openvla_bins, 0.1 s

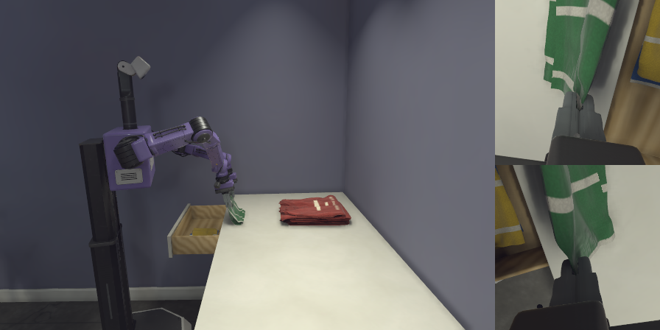R -99 204 1686, 21 96 19, 98 -19 -11, 4. L -88 172 1836, 20 96 19, -98 18 11, 5. Base. Camera 1456, -3 -98 -21

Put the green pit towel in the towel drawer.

128 128 128 128 128 128 15 128 128 128 128 128 128 16 113 128 131
